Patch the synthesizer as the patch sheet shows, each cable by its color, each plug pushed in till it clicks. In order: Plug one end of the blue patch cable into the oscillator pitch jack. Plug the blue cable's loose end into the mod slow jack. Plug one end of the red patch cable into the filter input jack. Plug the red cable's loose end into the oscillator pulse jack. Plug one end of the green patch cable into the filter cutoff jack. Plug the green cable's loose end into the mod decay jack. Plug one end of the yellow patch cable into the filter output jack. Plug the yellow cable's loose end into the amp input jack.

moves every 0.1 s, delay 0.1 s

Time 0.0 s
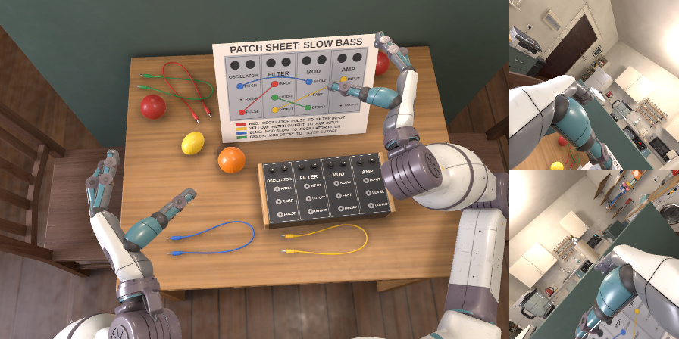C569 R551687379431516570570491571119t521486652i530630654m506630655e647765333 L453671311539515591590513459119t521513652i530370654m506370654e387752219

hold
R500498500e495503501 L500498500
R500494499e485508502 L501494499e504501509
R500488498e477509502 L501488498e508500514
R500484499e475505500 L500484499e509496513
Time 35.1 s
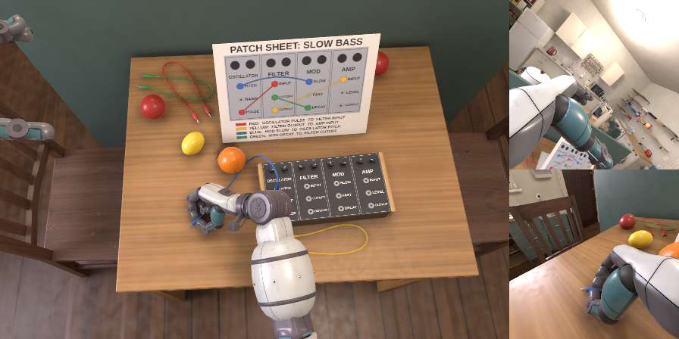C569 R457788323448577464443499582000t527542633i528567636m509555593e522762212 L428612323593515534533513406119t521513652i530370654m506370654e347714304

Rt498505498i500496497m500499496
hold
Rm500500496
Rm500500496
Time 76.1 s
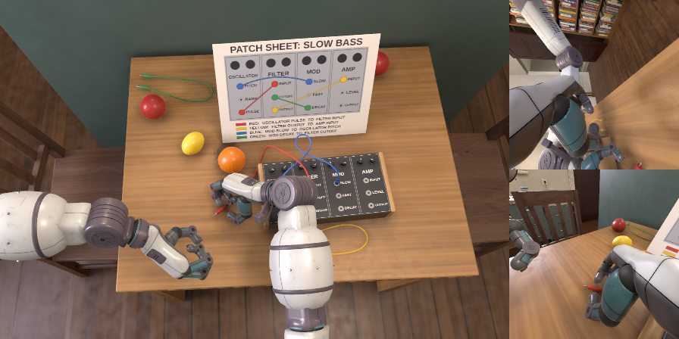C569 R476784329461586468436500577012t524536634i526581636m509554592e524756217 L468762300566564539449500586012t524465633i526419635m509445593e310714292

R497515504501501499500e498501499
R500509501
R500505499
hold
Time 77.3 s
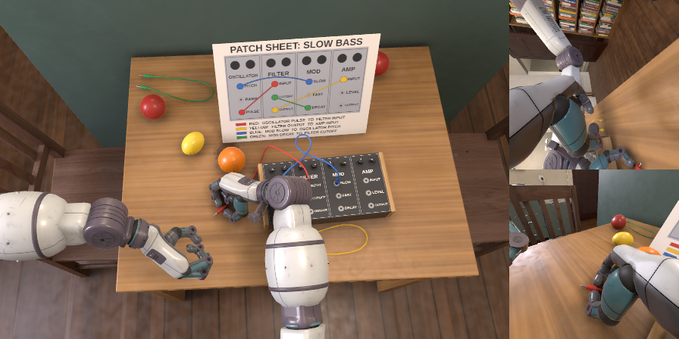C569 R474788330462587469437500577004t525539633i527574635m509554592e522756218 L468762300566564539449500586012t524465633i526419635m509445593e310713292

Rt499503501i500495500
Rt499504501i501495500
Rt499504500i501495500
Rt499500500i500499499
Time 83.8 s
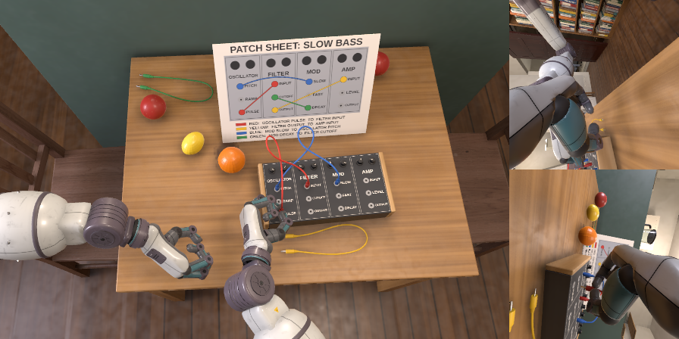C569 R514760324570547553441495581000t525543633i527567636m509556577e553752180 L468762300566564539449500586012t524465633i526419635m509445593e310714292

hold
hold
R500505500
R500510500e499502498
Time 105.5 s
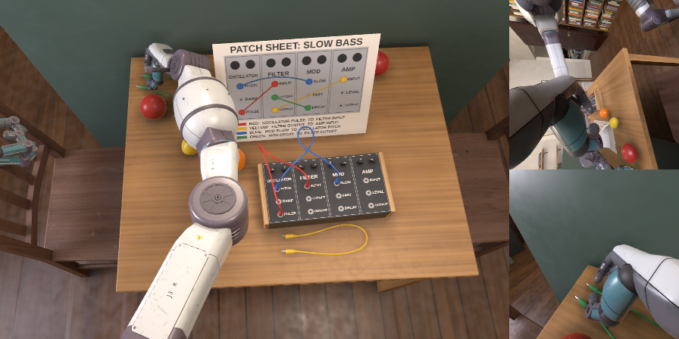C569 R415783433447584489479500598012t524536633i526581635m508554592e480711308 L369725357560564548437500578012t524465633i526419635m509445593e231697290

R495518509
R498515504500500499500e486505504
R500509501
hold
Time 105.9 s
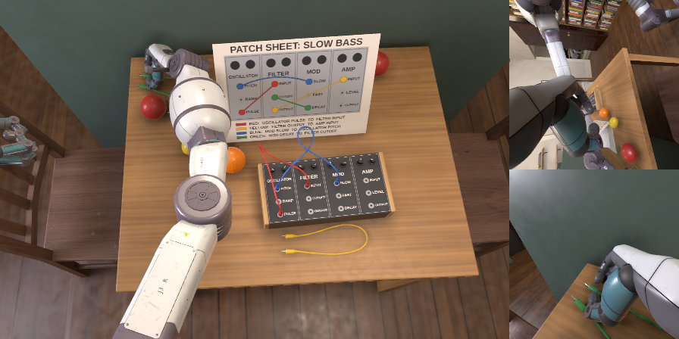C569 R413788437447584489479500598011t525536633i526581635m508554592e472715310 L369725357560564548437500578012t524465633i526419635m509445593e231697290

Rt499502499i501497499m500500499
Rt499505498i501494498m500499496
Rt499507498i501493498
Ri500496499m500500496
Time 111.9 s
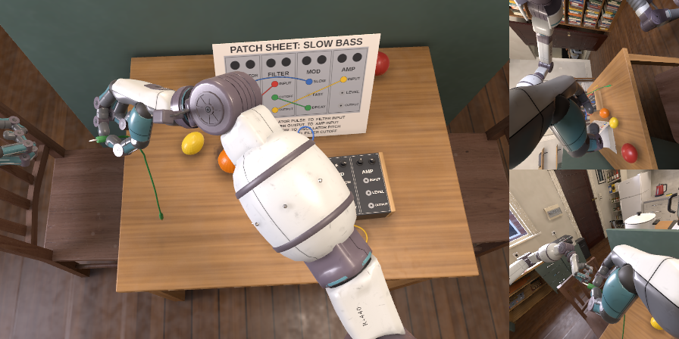C569 R434671326437565457444501583000t524547633i527570635m509556578e546669238 L369725357560564548437500578012t524465633i526419635m509445593e231697290

R511495454
R510497459498497502500t503519488
R509497466
R506498480499498501500
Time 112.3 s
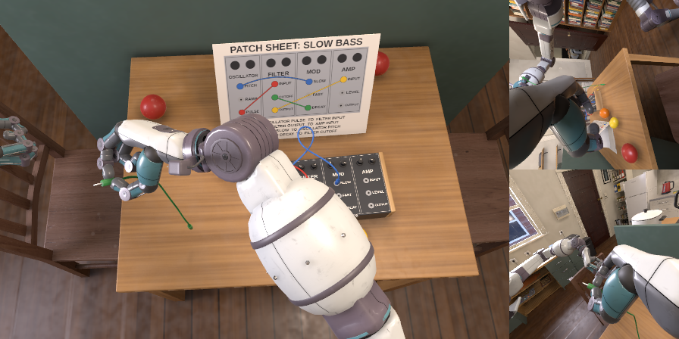C569 R439668306437562454441501581000t524547633i527570635m509556578e550672221 L369725357560564548437500578012t524465633i526419635m509445593e231697290

hold
Rt502518489
Rt502515492i504484490m500500499
Rt501511494i503488493m500501498
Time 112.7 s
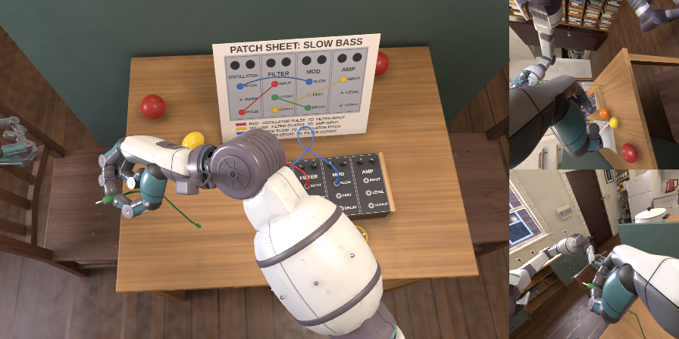C569 R440668301437562452440501580000t524547633i527570635m509556578e551673217 L369725357560564548437500578012t524465633i526419635m509445593e231697290

Rt500507496i502491495
Rm500499500
Rm500499501
hold
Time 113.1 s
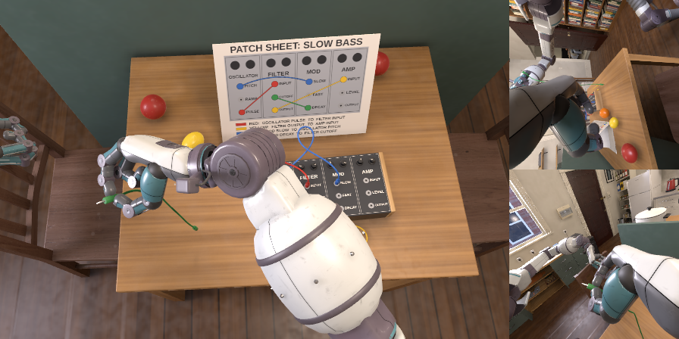C569 R440668301437561452440501580000t523547632i528570635m509557577e551673217 L369725357560564548437500578012t524465633i526419635m509445593e231697290

hold
hold
hold
hold
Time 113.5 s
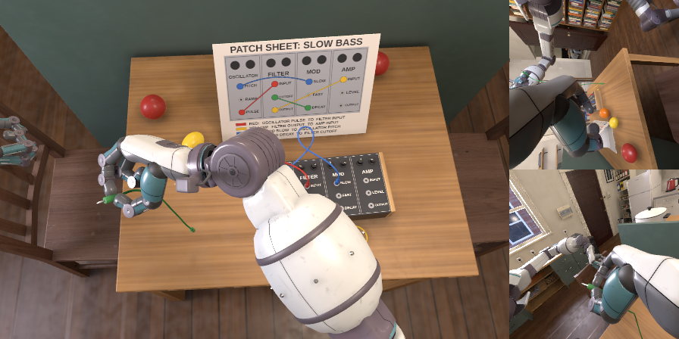C569 R440668301437561452440501580000t523547632i527570635m509556578e551673217 L369725357560564548437500578012t524465633i526419635m509445593e231697290

hold
hold
hold
hold
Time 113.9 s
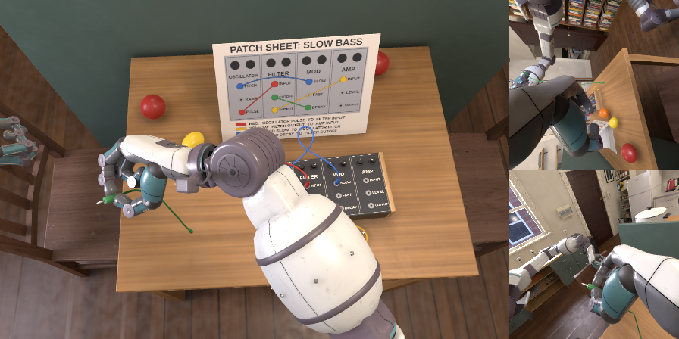C569 R440668301437561452440501580000t523547632i527570635m509556578e551673217 L369725357560564548437500578012t524465633i526419635m509445593e231697290

hold
hold
hold
hold
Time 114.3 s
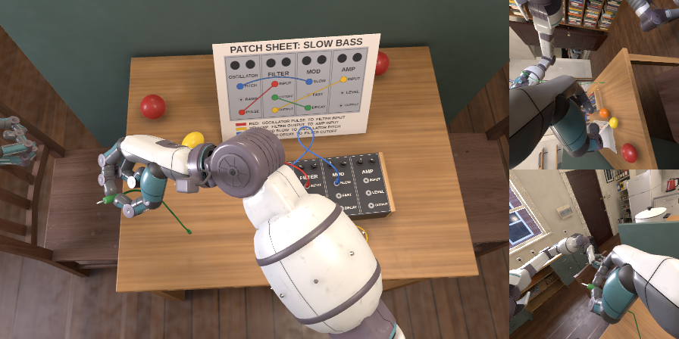C569 R440668301437561452440501580000t523547632i527570635m509556578e551673217 L369725357560564548437500578012t524465633i526419635m509445593e231697290

hold
hold
hold
hold
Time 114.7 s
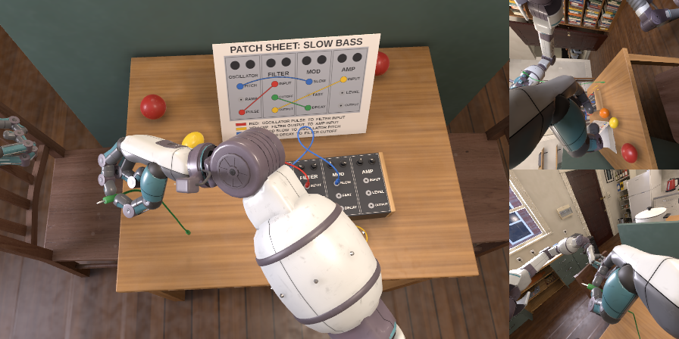C569 R440668301437561452440501580000t523547632i527570635m509556578e551673217 L369725357560564548437500578012t524465633i526419635m509445593e231697290

hold
hold
hold
hold
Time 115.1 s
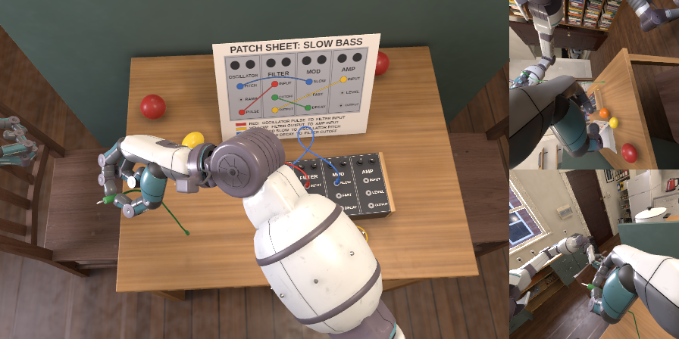C569 R440668301437561452440501580000t523547632i527570635m509556578e551673217 L369725357560564548437500578012t524465633i526419635m509445593e231697290

hold
hold
hold
hold
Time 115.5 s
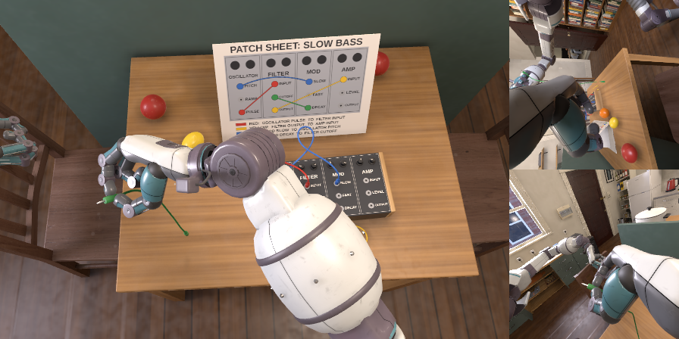C569 R440668301437561452440501580000t523547632i527570635m509556578e551673217 L369725357560564548437500578012t524465633i526419635m509445593e231697290

hold
hold
hold
hold
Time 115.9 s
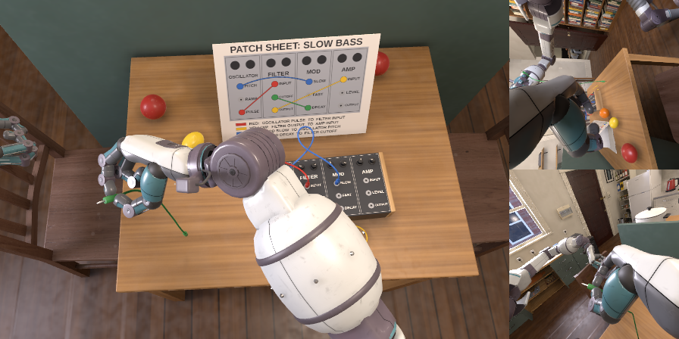C569 R440668301437561452440501580000t523547632i527570635m509556578e551673217 L369725357560564548437500578012t524465633i526419635m509445593e231697290

hold
hold
hold
hold
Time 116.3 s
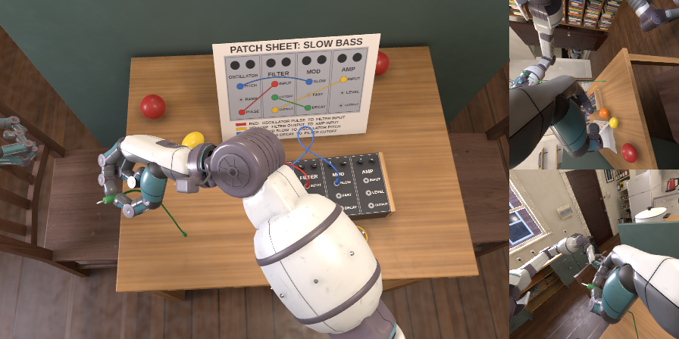C569 R440668301437561452440501580000t523547632i527570635m509556578e551673217 L369725357560564548437500578012t524465633i526419635m509445593e231697290

hold
hold
hold
hold
hold
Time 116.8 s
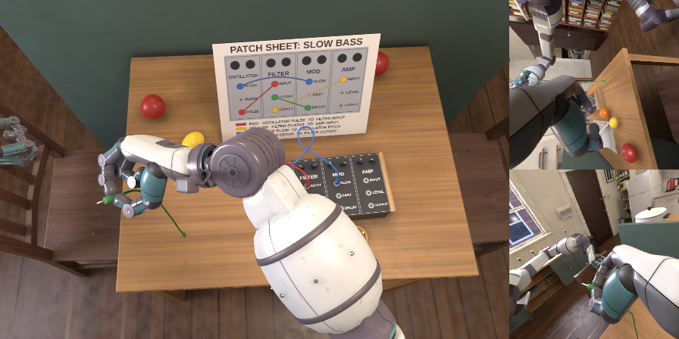C569 R440668301437561452440501580000t523547632i527570635m509556578e551673217 L369725357560564548437500578012t524465633i526419635m509445593e231697290

hold
Re501508503
Re501513505
R500501500t500508496i502489493m500500501e501512506
Rt500507496i502490494e500512505 Le500500500
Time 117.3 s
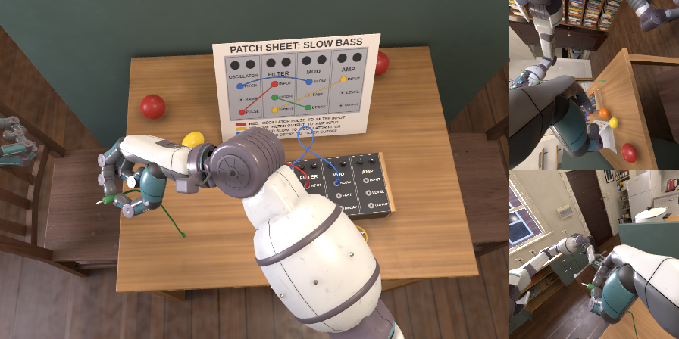C569 R440668301437561452440501580000t523547632i527570635m509556578e551676218 L369725357560564548437500578012t524465633i526419635m509445593e231697290

Re499512506
Re499512506
Ri501491494e499514507
Re499515507
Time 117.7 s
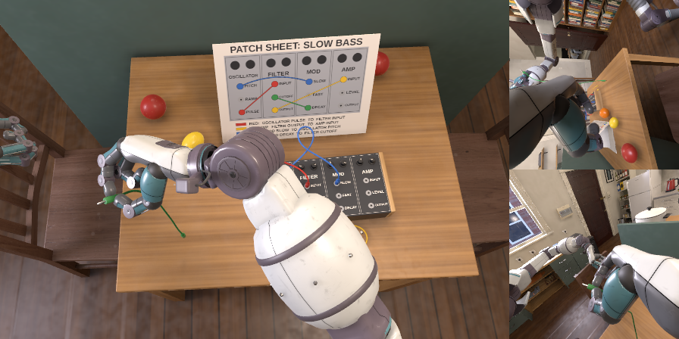C569 R440668301437562452440501580000t523546632i528570635m509556578e551681220 L369725357560564548437500578012t524465633i526419635m509445593e231697290

Re499515507
Re498513508
Re498515508
R500500500499500500500e497517510
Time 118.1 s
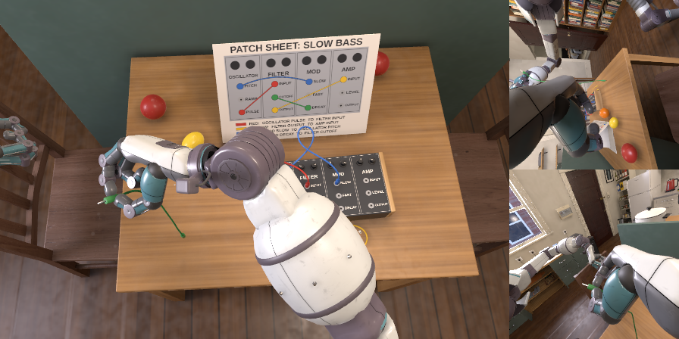C569 R440668301437561452440501580000t522546632i527570635m509556578e550687223 L369725357560564548437500578012t524465633i526419635m509445593e231698290

Re497518510
Re496518511
Re495520513
Re494521514
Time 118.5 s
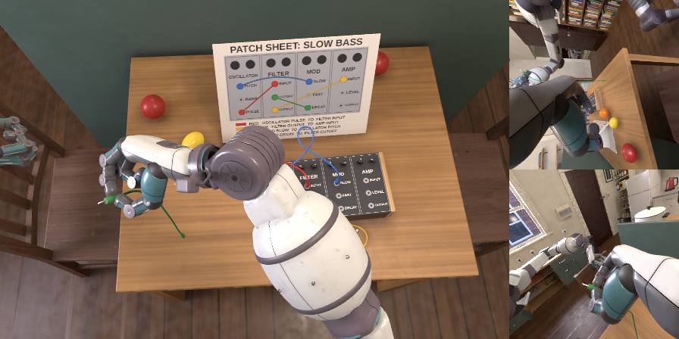C569 R440668301437561452440501580000t522546632i527570635m509556578e549694227 L369725357560564548437500578012t524465633i526419635m509445593e231697290

R499500500e494522514
Re492523516
Re491524517
Re489525519
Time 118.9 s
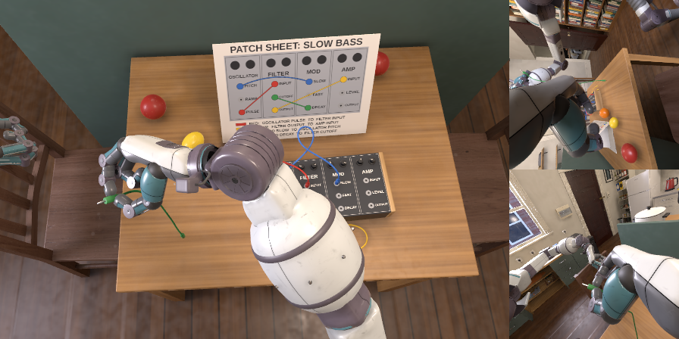C569 R440668301437561452440501580000t522546632i527570635m509556578e546704233 L369725357560564548437500578012t524465633i526419635m509445593e231698290

R500500500500499500500e487526521
Rt500509496i502490493e487524519
Rt501510496i503489493
Rt500508497i502490494
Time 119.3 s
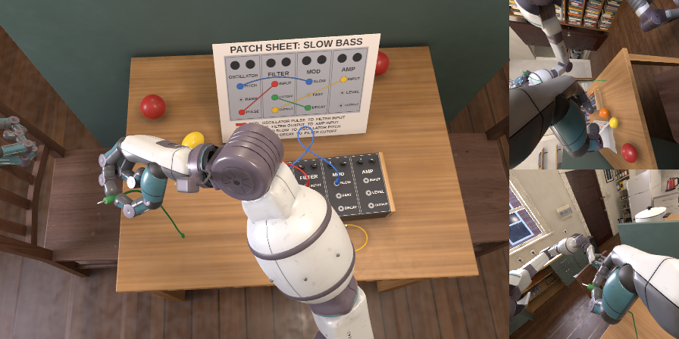C569 R440668301437561452440501580000t522546632i527570635m509556578e541715241 L369725357560564548437500578012t524465633i526419635m509445593e231697290

Ri502491494
hold
Rt501507497
hold
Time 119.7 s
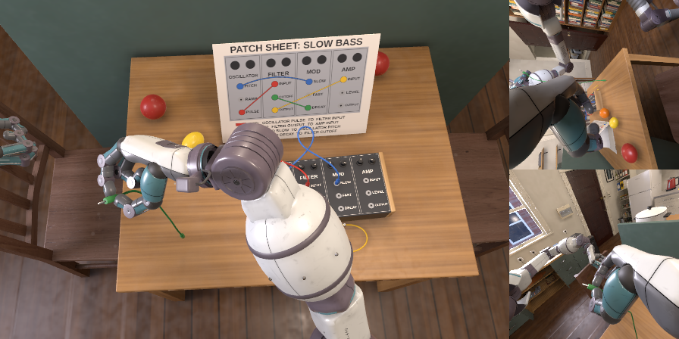C569 R440668301437561452440501580000t522546632i528570635m509556578e541715241 L369725357560564548437500578012t524465633i526419635m509445593e231697290

R500501500
R506509502502500499500
R513518506505499498500
R517521507509497497500
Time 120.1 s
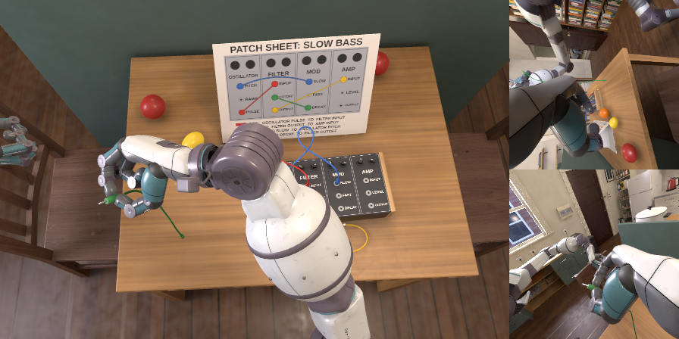C569 R441669301438562452439500580000t522546632i528570635m509556578e541716240 L369725357560564548437500578012t524465633i526419635m509445593e231697290

R517521507514495495500
R516519506517494494500
R517517506517494493500t501510496i501489493
R518516506517494493500
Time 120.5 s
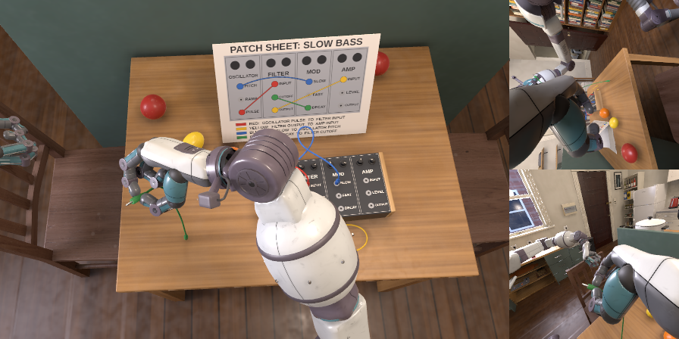C569 R449679305444574462434489575000t522546632i528570635m509556578e541720236 L370725357560564548437500578012t524465633i526419635m509445593e231697290

R519516506517493493500t501507497i501491494
R520515506517493494500
R520513506517494494500t502510496i503488493
R520512506517494493500t502507497i502490494
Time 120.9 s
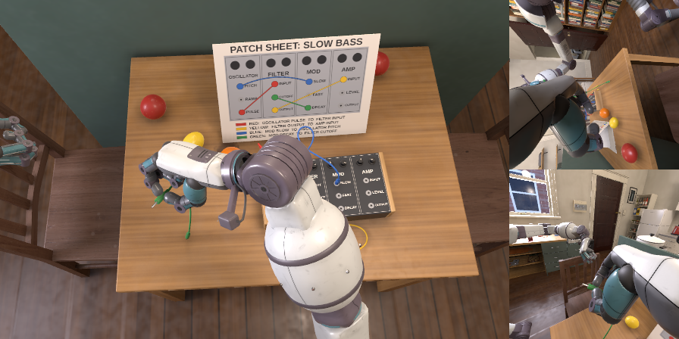C569 R457686308454586478426477564000t522546632i527570635m509556578e541724233 L369725357560564548437500578012t524465633i526419635m509445593e231697290

R521511506517494493500t502508496i502490493
R521511506517494494500
R522511506517494494500t501507497i501491494
R523510506517494493500t501508496i501490494
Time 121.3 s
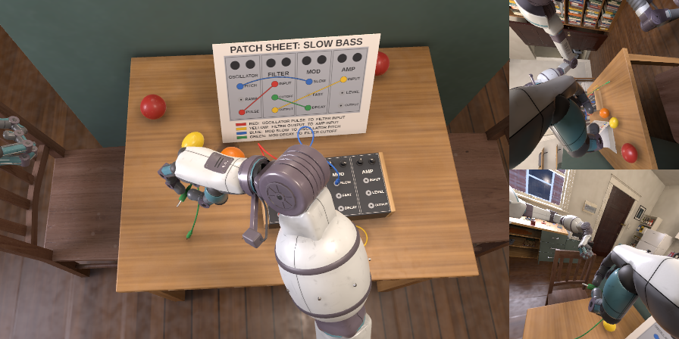C569 R467691312463593498419469550000t522546632i528570635m509556578e540727229 L369725357560564548437500578012t524465633i526419635m509445593e231697290

R523509506517494493500e497513492
R523509506517494494500t502511495i503488492e495515494
R524510506517494494500t502513494i503486491
R525510505517494493500t502515492i503484489
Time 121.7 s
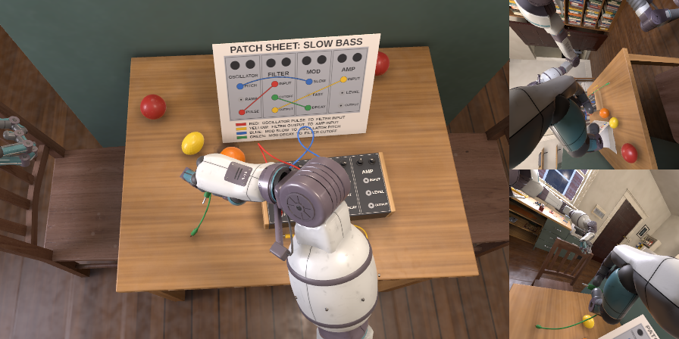C569 R477696315470593519413465533000t522546632i528570635m509556578e539733225 L369725357560564548437500578012t524465633i526419635m509445593e231698290

R525510505516494493500t502517491i502482488
R526511505516494493500t503519490i503480487
R527512505517495493500
R528512504517495494500
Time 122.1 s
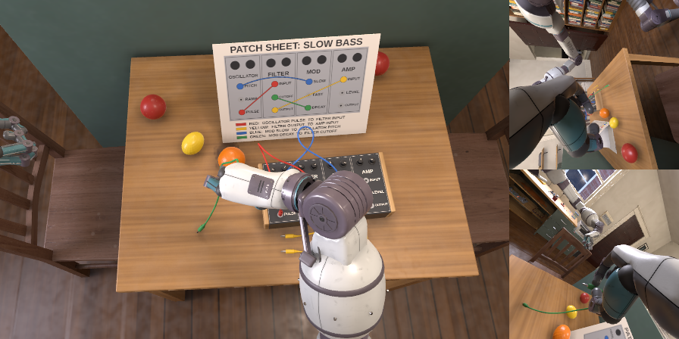C569 R488700319475588540407467516000t522547632i529570635m509556578e536740222 L369725357560564548437500578012t524465633i526419635m509445593e231698290

R529513504517494494500i503480486
R530514504516494493500
R531515504516494493500
R533515503517494493500
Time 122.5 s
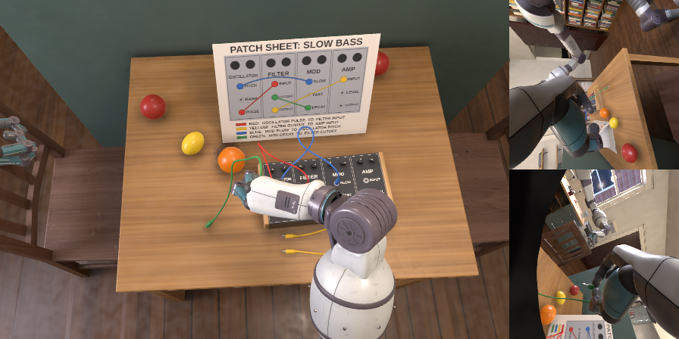C569 R501705322478577560404472500000t522547632i528570636m509556578e531749218 L369725357560564548437500578012t524465633i526419635m509445593e231698290

R535517503517494493500
R537519503516495494500
R539522503516495494500
R539528504516495493500
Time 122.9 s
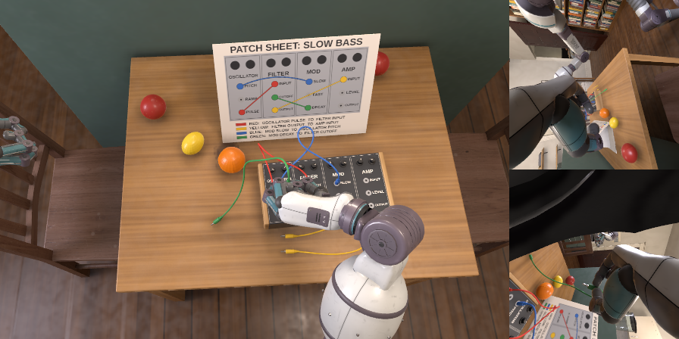C569 R516712324477561576403482485000t522547632i527570636m509556578e526757217 L369725357560564548437500578012t524465633i526419635m509445593e231698290

R537535506516495493500e495508487
R530544507515495494500e494510484
R522549507514496494500e487516490
R509553509512496495500
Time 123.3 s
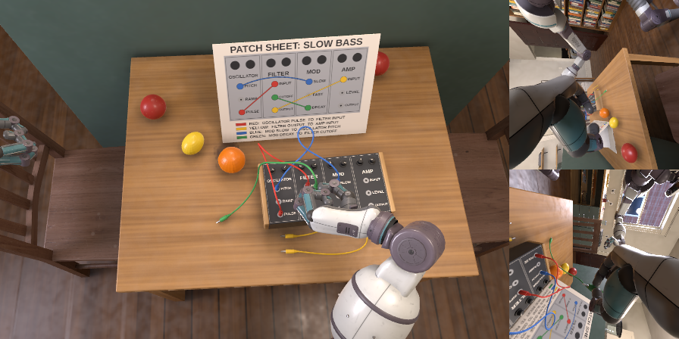C569 R531725327475542587404496474000t522547632i527570636m509556578e523762213 L369725357560564548437500578012t524465633i526419635m509445593e231698290

R500555510510497496500
R495552511506498497500
R495546511
R496536510
